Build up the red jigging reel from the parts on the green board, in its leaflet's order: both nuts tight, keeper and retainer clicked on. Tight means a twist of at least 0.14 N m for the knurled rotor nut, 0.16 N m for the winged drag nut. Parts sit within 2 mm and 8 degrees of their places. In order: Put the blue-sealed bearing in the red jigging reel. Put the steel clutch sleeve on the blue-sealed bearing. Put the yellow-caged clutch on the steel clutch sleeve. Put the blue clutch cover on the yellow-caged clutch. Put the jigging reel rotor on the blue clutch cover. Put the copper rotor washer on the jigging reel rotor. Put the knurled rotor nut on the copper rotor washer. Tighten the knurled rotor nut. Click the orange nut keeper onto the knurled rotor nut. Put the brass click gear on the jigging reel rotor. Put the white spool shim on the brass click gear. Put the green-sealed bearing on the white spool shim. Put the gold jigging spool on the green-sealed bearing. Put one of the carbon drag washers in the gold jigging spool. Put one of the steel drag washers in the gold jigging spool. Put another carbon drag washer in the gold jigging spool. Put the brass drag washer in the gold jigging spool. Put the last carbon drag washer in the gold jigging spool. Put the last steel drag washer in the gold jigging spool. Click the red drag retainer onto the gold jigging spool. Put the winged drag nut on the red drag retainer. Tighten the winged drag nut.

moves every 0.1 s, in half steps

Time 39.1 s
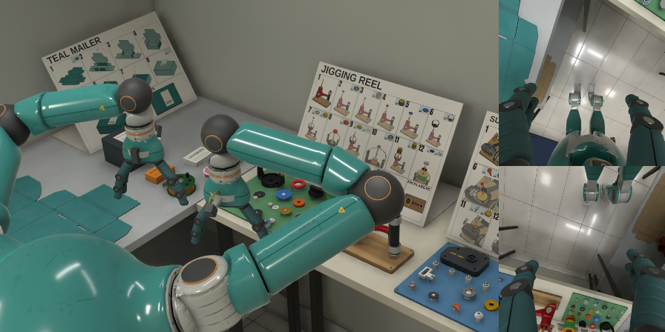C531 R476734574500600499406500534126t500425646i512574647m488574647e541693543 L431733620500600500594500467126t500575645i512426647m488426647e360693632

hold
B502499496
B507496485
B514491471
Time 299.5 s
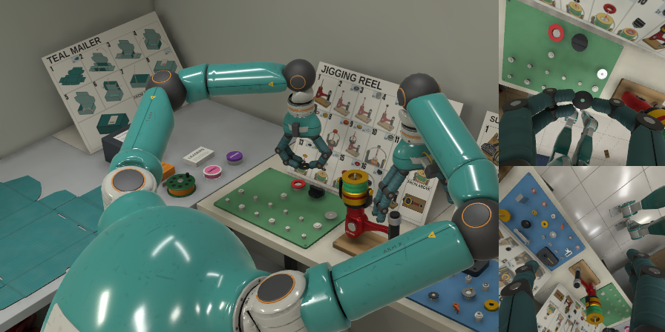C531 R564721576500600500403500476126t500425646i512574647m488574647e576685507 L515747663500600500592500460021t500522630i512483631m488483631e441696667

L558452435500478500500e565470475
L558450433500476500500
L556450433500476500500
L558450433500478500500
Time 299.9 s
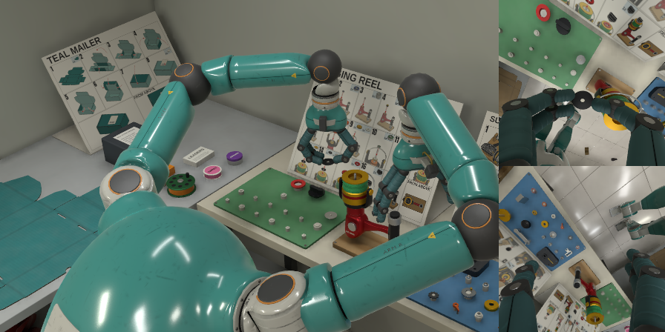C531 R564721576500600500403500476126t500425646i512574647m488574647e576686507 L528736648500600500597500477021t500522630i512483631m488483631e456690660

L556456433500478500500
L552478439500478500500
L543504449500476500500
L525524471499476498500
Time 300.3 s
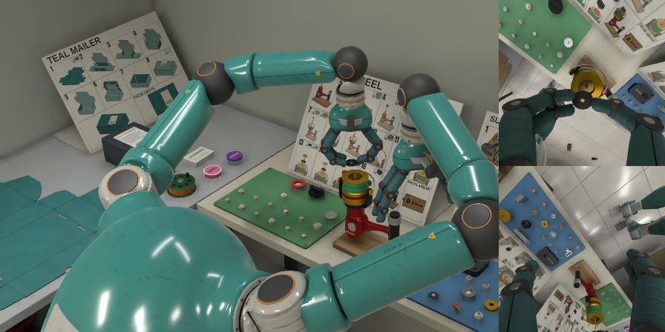C531 R564721576500600500403500476126t500425646i512574647m488574647e576686507 L539730636499600500600501492021t500522630i512483631m488483631e469686652

L509530490499480498500
L501522497500488500500
hold
hold
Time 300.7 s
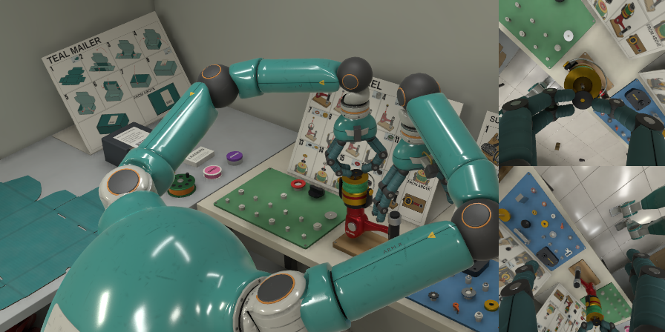C531 R564721577500600500403500476126t500425646i512574647m488574647e576686507 L541735633500600500600500504021t500522630i512483631m488483631e470688652

hold
hold
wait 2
L501506513
L498512522
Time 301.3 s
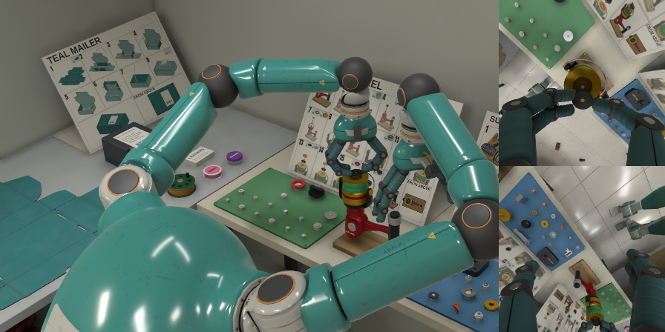C531 R564721576500600500403500476126t500425646i512574647m488574647e576686507 L541736634500600500600500504021t500522630i512483631m488483631e470688652

L498514518500498500500
L499514509
L501512502
L500510500
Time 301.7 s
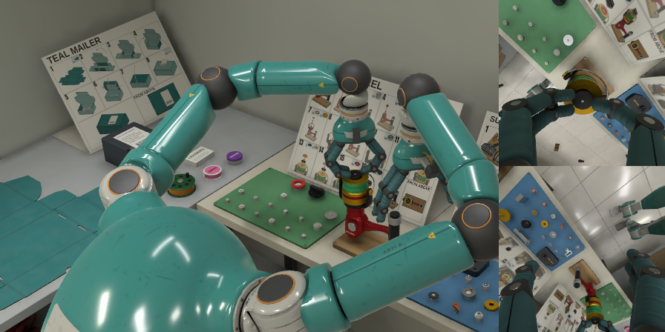C531 R564721576500600500403500476126t500425646i512574647m488574647e576686507 L541738637500600500600500505021t500522630i512483631m488483631e469690654

L500508500
hold
L500500500
hold
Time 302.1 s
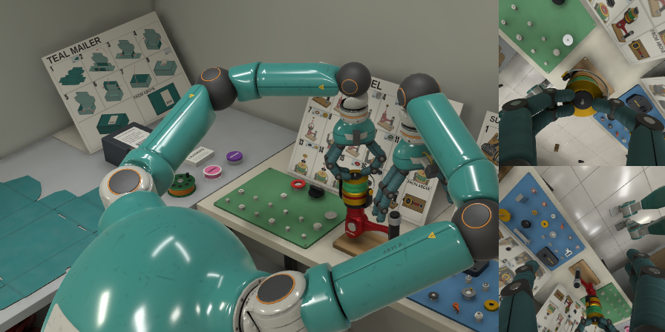C531 R564721576500600500403500476126t500425646i512574647m488574647e576686507 L541740637500600500600500505021t500522630i512483631m488483631e469690654

Lt500497499i500503498m500503498
Lt500499500i500501500m500501500
Lt500501500i500499500m500499500
Lt500502499i500497500m500497500
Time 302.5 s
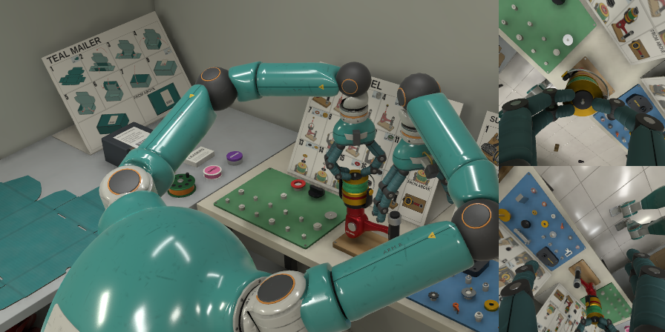C531 R564721576500600500403500476126t500425646i512574647m488574647e576686507 L541739637500600500600500505022t500522630i512483631m488483631e469690654

Lt500504500i500496500m500496500
Lt500505500i500492500m500492500
hold
Lt500502500
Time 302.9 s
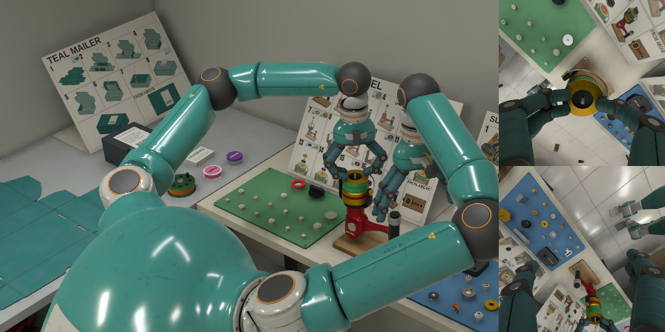C531 R564721576500600500403500476126t500425646i512574647m488574647e576686507 L541739637500600500600500505031t500526630i512477631m488478631e469690654

hold
hold
Lt500499500
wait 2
L500480500t500501500i500499500m500498500
L496462506
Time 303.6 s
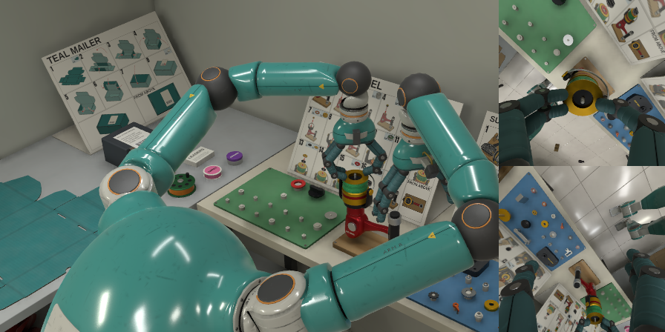C531 R564721576500600500403500476126t500425646i512574647m488574647e576686507 L541739637500600500600500505035t500526630i512474631m488474631e469690654

L484468532
L468490562t500501500e459494522
L460520580
L460544580
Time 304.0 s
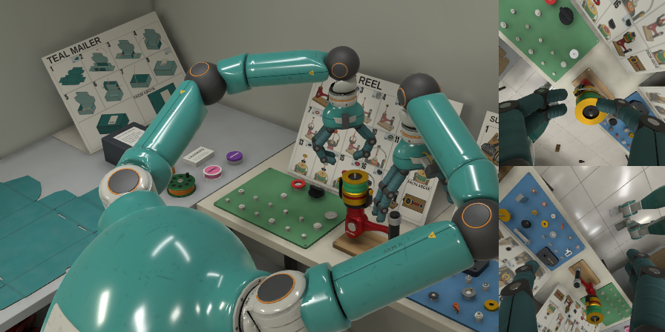C531 R564721576500600500403500476126t500425646i512574647m488574647e576685507 L536734646500600500600500505037t500528629i512473631m488473631e462689657

L464568568
L473582553
L483596532
L491602516
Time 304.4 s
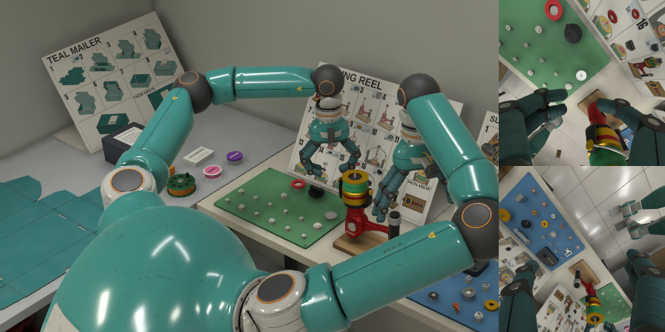C531 R564721576500600500403500476126t500425646i512574647m488574647e576686507 L528753660500600500600500505038t500528629i512473631m488473631e454697663

L498598505
L500588500e502534506
L499566498499500498500e501524504
L500546500e501514502
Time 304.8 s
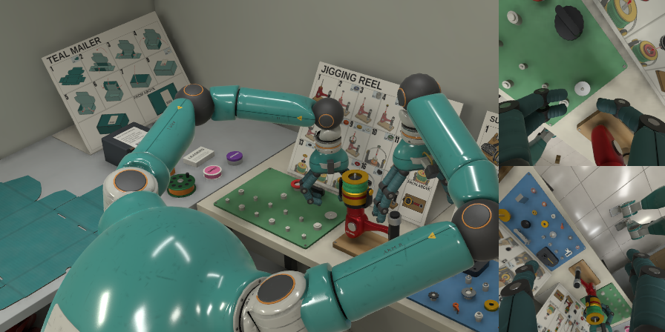C531 R564721576500600500403500476126t500425646i512574647m488574647e576686507 L528772661500600500600500505038t500528629i512473631m488473631e454705665

L500522500e498506501
L500508500e498504501
hold
hold
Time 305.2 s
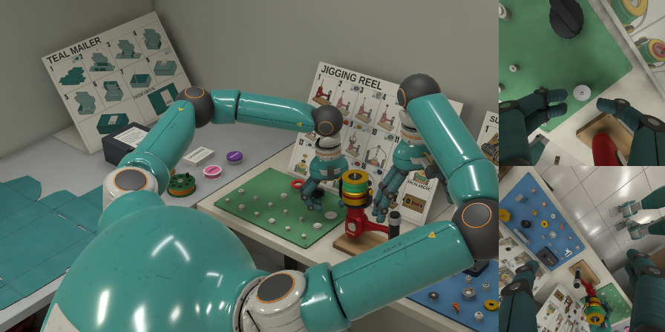C531 R564721576500600500403500476126t500425646i512574647m488574647e576686507 L528776661500600500600500505038t500528629i512473631m488473631e454707665

hold
hold
hold
L500514500
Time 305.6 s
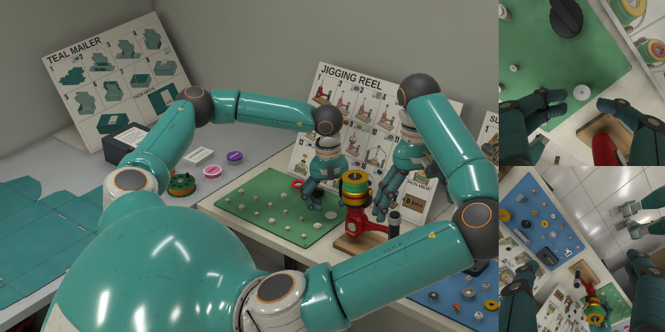C531 R564721576500600500403500476126t500425646i512574647m488574647e576685507 L528775661500600500600500505038t500528629i512473631m488473631e454706665

L500528500
L500530500500502500500
L500524500
L500512500
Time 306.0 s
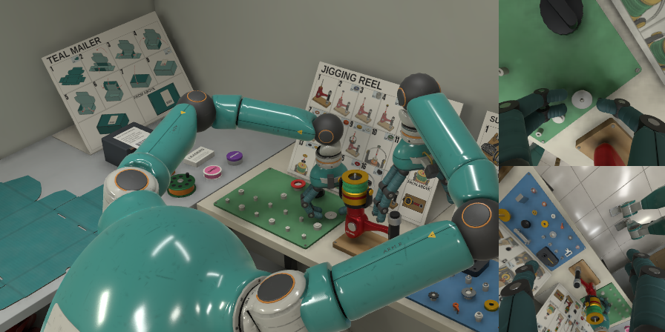C531 R564721576500600500403500476126t500425646i512574647m488574647e576685507 L528781661500600500600500504038t500528629i512473631m488473631e455709665

hold
hold
Lt500495500i500506499m500506499
hold
hold
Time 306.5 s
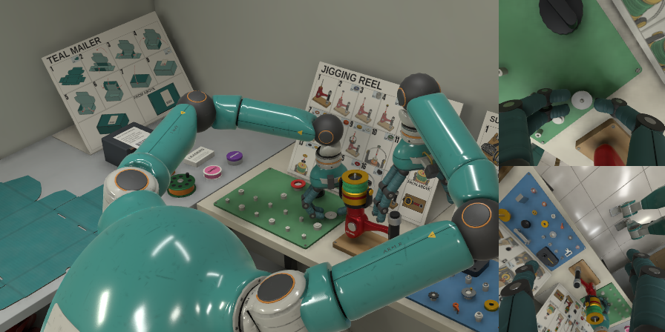C531 R564721576500600500403500476126t500425646i512574647m488574647e576685507 L528781661500600500600500504029t500524629i512478630m488477630e455709665

Lt500497500i500505500m500505500
Li500505500m500505500
Lt500498500i500505500m500505500
Lt500497500i500505500m500505500
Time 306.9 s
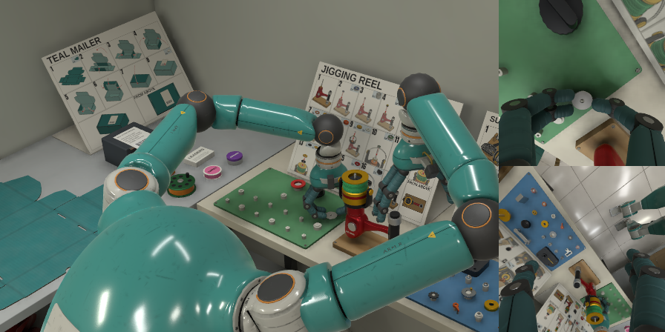C531 R564721576500600500403500476126t500425646i512574647m488574647e576685507 L528781661500600500600500504022t500522630i512483630m488482630e455709665

Lt500496500i500505500m500505500
Lt500499498i500501499m500501499
Lt500497497i500502498m500502498
hold
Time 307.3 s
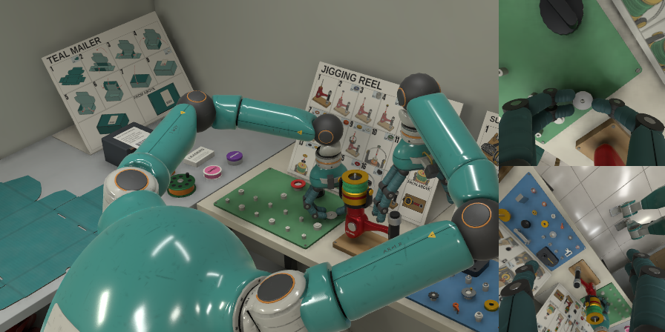C531 R564721576500600500403500476126t500425646i512574647m488574647e576685507 L528781661500600500600500504021t500522629i512483631m488483631e455709665

Lt500495498i500504498m500504498
hold
hold
L500492500
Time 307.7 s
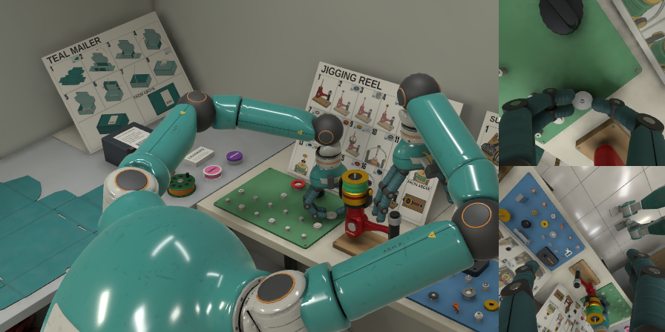C531 R564721576500600500403500476126t500425646i512574647m488574647e576685507 L528781661500600500600500504021t500521630i512483631m488483631e455709665

L500482500
L500466500
L500450500
L501430502
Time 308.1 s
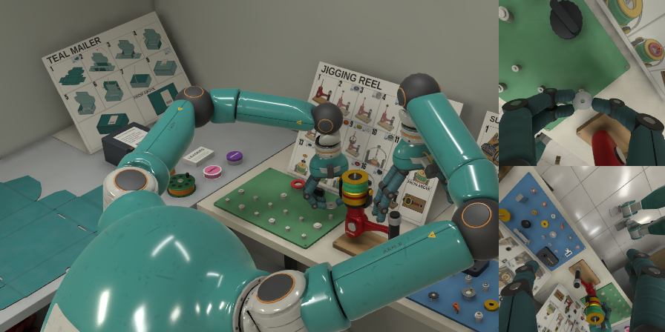C531 R564721576500600500403500476126t500425646i512574647m488574647e576685507 L528772661500600500600500504021t500522630i512483631m488483630e454706665

L500410500
L501400497
L503396492
L511398479501500502500
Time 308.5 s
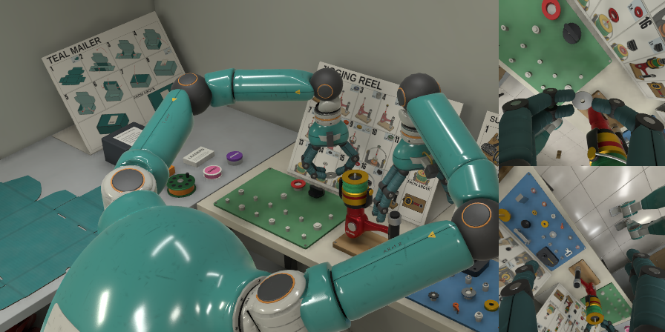C531 R564721576500600500403500476126t500425646i512574647m488574647e576685507 L529750659500600500600500504021t500522630i512483631m488483630e454697664

L517406461e523452476
L526426441
L535446424
L538470417
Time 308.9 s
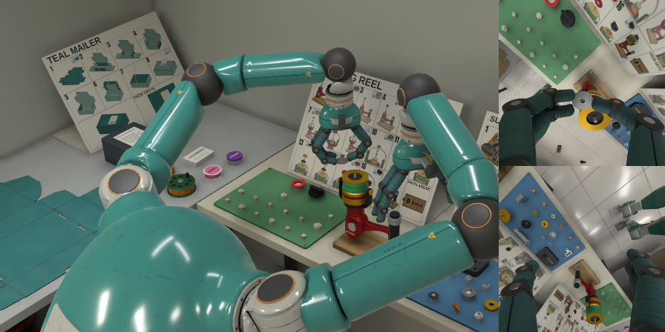C531 R564721576500600500403500476126t500425646i512574647m488574647e576686507 L535735645500600500600500504021t500522630i512483631m488483630e461689658

L536490422
L527502438
L518506459
L509504479
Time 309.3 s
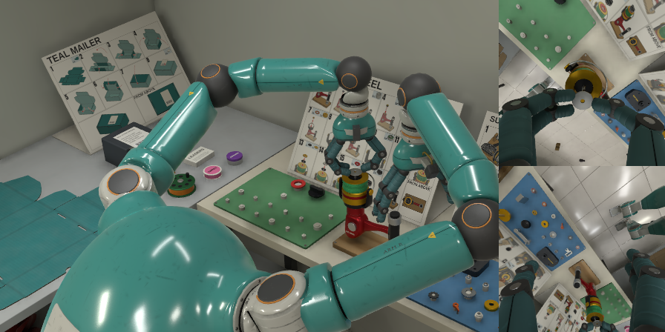C531 R564721576500600500403500476126t500425646i512574647m488574647e576686507 L540735634500600500600500504021t500522630i512483631m488483630e469688653

L503502492
hold
hold
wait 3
L499504513
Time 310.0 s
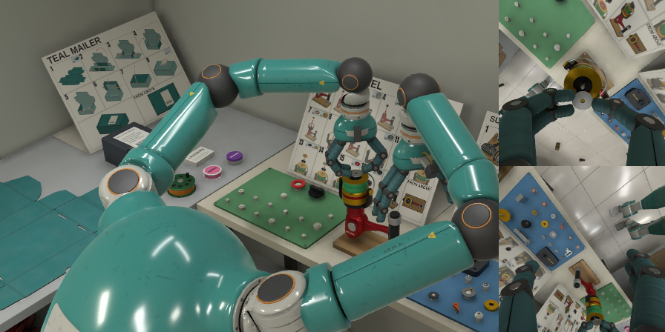C531 R564721576500600500403500476126t500425646i512574647m488574647e576686507 L541735633500600500600500504021t500522630i512483631m488483630e470688652

L499510524502498499500
L499514520
L499514509
L499512503
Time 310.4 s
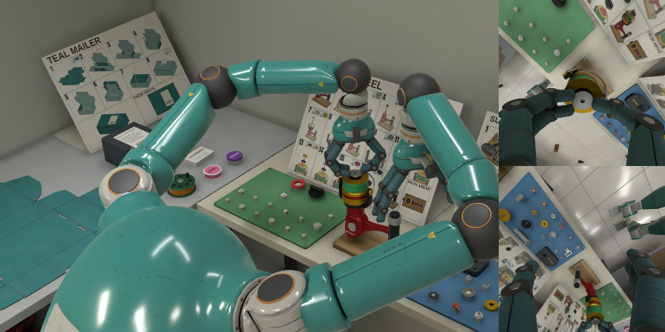C531 R564721577500600500403500476126t500425646i512574647m488574647e576686507 L541738637500600500600500505021t500522630i512483631m488483630e469689654

L500510500
L500508500
hold
hold
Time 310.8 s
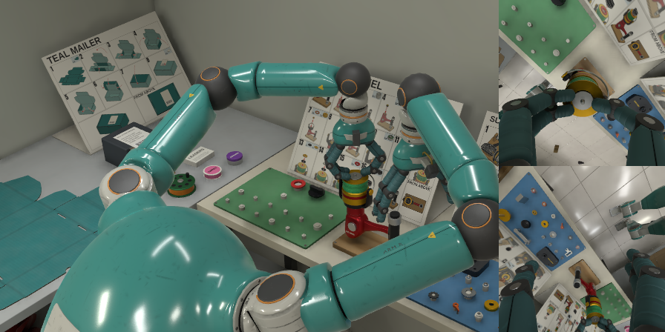C531 R564721576500600500403500476126t500425646i512574647m488574647e576686507 L541740637500600501600500505021t500522630i512483631m488483630e469690654

hold
Lt500498499i500502499m500502499
Lt500501500i500501500m500501500
Lt500502500i500498500m500498500
Lt500503500i500497500m500497500
Lt500506500i500492500m500492500
Lt500504500i500492500
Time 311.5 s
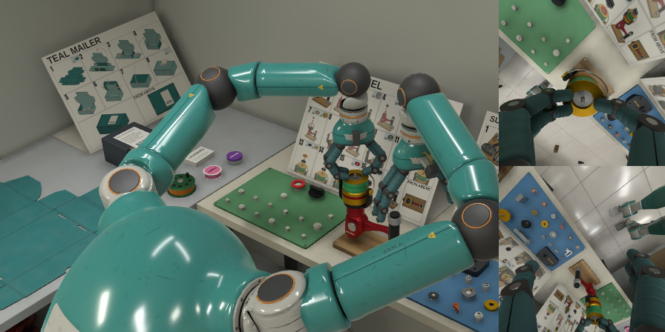C531 R564721576500600500403500476126t500425646i512574647m488574647e576686507 L541739637500600501600500505028t500525630i512480631m488479631e469690654

Lt500502500
hold
Li500499500
hold
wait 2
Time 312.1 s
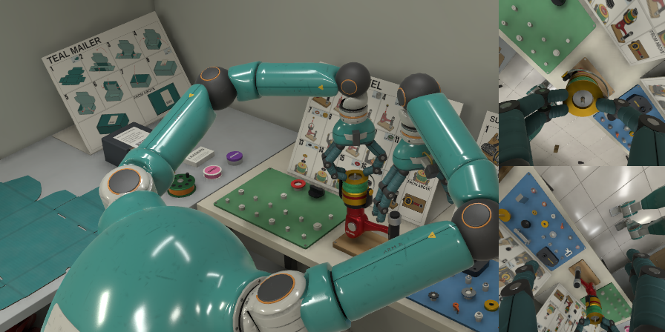C531 R564721576500600500403500476126t500425646i512574647m488574647e576686507 L541739637500600501600500505035t500527630i512474631m488475631e469690654

L501480502t500505500i500495500m500494500
L498460505
L487458527
L473474551i500498500
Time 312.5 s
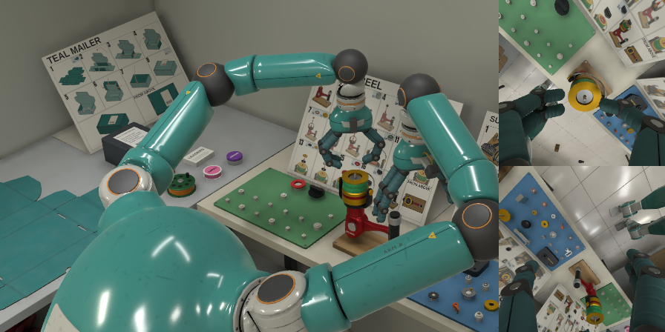C531 R564721576500600500403500476126t500425646i512574647m488574647e576686507 L538732641500600501600500505045t500532630i512470631m488469631e467688654

L465510569
L461544577e450516532
L458558580
L458558580
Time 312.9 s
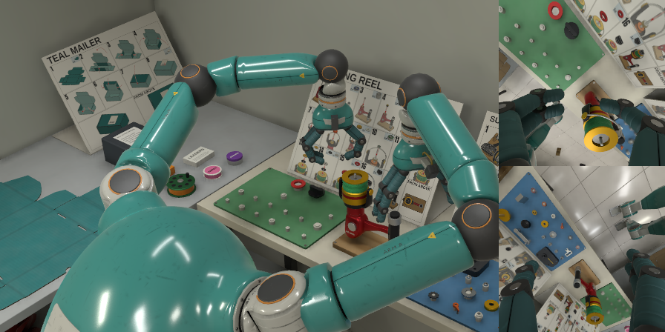C531 R564721576500600500403500476126t500425646i512574647m488574647e576686507 L530741658500600501600500505046t500532630i512469631m488469631e457691660

L460560580
L460560580
L459558578
L460558580
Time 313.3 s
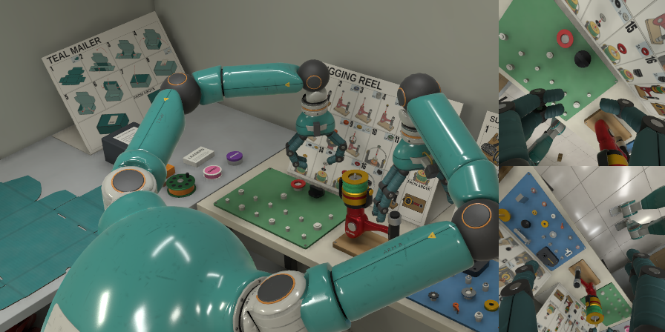C531 R564721576500600500403500476126t500425646i512574647m488574647e576686507 L520755675500600500600500505046t500532630i512469631m488469631e447698666

L460558580
L459558578500500500500
L462556573
L469552564
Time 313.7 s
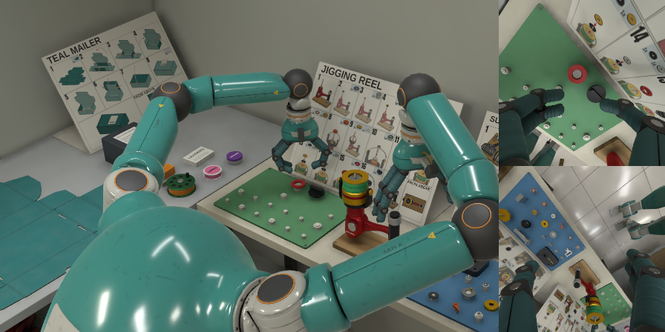C531 R564721576500600500403500476126t500425646i512574647m488574647e576686507 L512767692500600500600500505046t500532630i512469631m488469631e441704668

L480546542
L490538519
L496522506
hold
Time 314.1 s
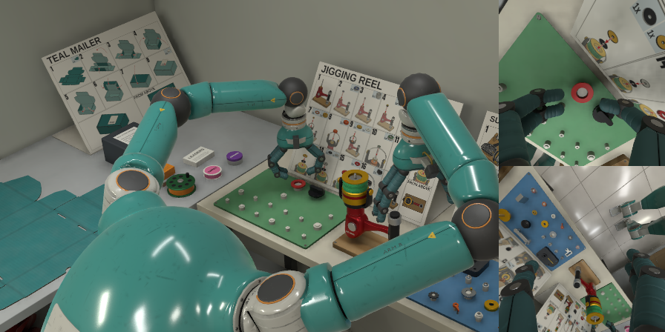C531 R564721576500600500403500476126t500425646i512574647m488574647e576686507 L510774696500600500600500505046t500532630i512469631m488469631e440708669

hold
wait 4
L500516500
L502530499e506504500
L502532499
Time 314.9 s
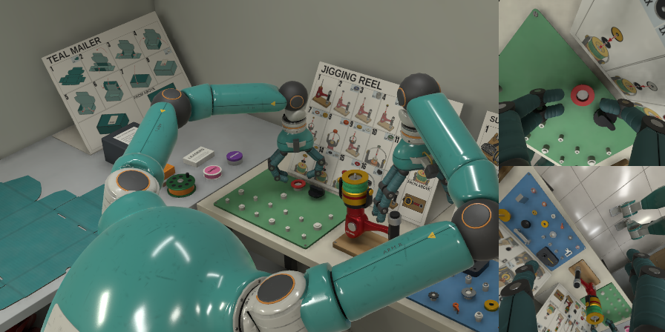C531 R564721576500600500403500476126t500425646i512574647m488574647e576686507 L509777696500600500600500505046t500532630i512469631m488469631e441709669

L502522499499500498500
L500514500
L500504500
hold
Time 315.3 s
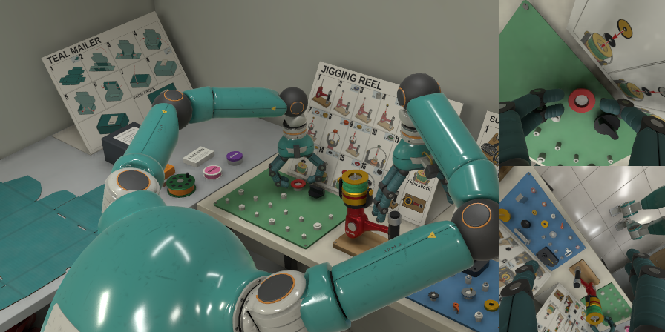C531 R564721576500600500403500476126t500425646i512574647m488574647e576686507 L510780696500600500600500505046t500532630i512469631m488469631e441710669

hold
Lt500497500i500504500m500504500
Li500505500m500505500
Lt500493500i500505500m500505500
Li500505500m500505500
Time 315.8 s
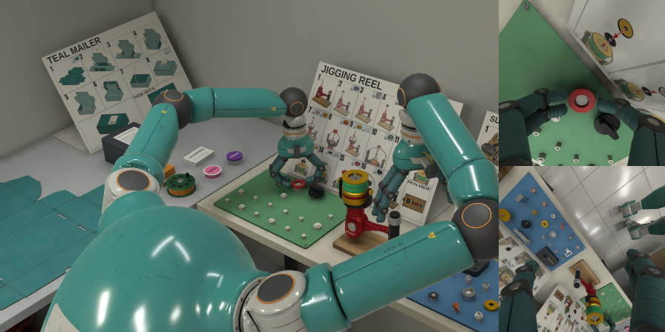C531 R564721576500600500403500476126t500425646i512574647m488574647e576686507 L510780696500600500600500505036t500527630i512474631m488474631e441710669

Li500505500m500505500
Lt500498500i500505500m500505500
Lt500498500i500505500m500505500
Lt500502500i500501500m500501500
Lt500500499i500502499m500501499
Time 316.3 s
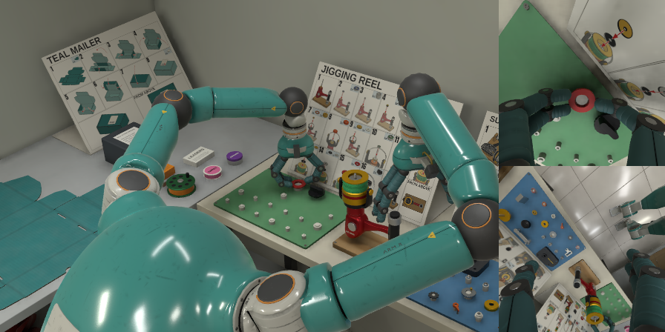C531 R564721576500600500403500476126t500425646i512574647m488574647e576686507 L510780696501600500600499505030t500525630i512478631m488478631e441710669

Lt500497498i500503498m500502498
Lt500496498i500504498m500503498
L500500500
Lt500494498i500505498m500505499
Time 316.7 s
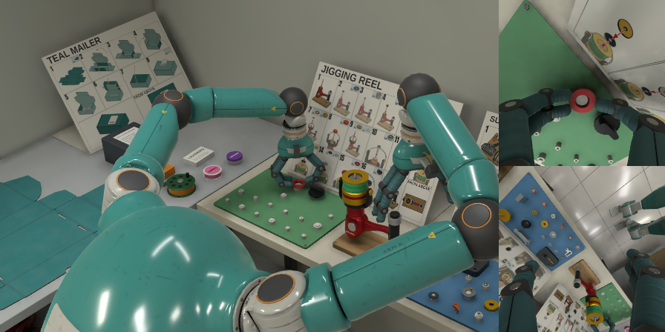C531 R564721576500600500403500476126t500425646i512574647m488574647e576686507 L510780696500600500600500505030t500526629i512479631m488478630e441710669

hold
hold
L500492500
L500482500
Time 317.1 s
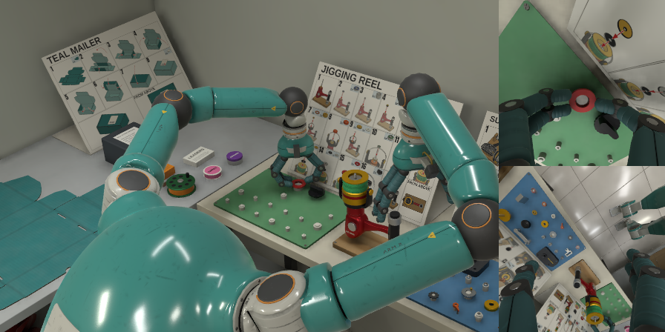C531 R564721576500600500403500476126t500425646i512574647m488574647e576686507 L510780696500600500600500505030t500526630i512479631m488479631e441709669

L503470497
L506460489
L514452471
L524446450
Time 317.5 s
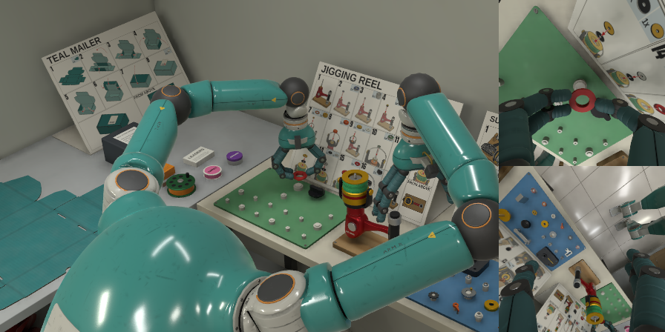C531 R564721577500600500403500476126t500425646i512574647m488574647e576686507 L511771693501600500600499505030t500526630i512479631m488479631e441706669

L531442436
L535440429
L536442426
L538442425
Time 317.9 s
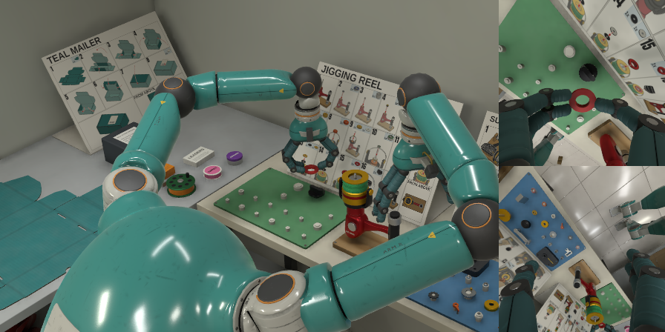C531 R564721576500600500403500476126t500425646i512574647m488574647e576686507 L519758678501600500600499505030t500526630i512479631m488479631e445700667

L536442428
L536442426
L538440425e541466478
L536440426
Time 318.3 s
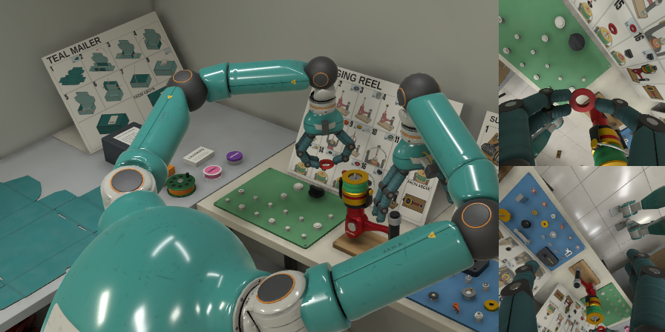C531 R564721577500600500403500476126t500425646i512574647m488574647e576685507 L527745661501600500600499505030t500526630i512479631m488479631e453694663

L536442428
L536442428
L536442428
L536446426
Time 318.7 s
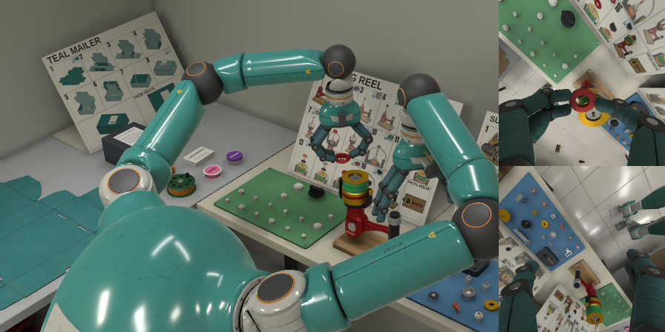C531 R564721577500600500403500476126t500425646i512574647m488574647e576685507 L535732645501600500600499505030t500526630i512479631m488479631e463688656

L534468433
L529494442
L519516465
L506528487
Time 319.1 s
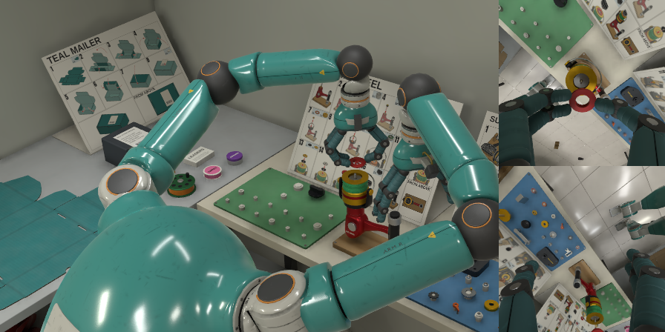C531 R564721576500600500403500476126t500425646i512574647m488574647e576685507 L542729633501600500600499505030t500526630i512479631m488479631e470686651

L499522498
L500508500
hold
hold
hold
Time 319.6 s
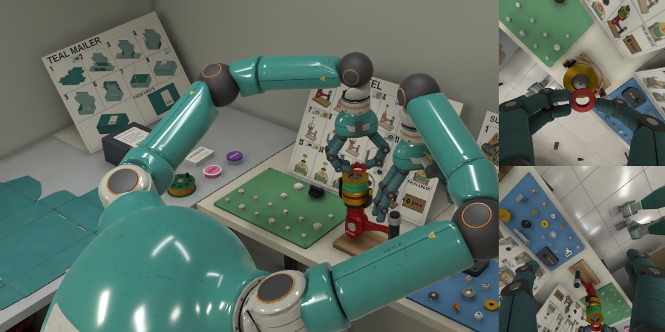C531 R564721576500600500403500476126t500425646i512574647m488574647e576685507 L542732633501600500600499505030t500526630i512479631m488479631e470687651

hold
hold
L498508511
L495518521501500502500
L493520522
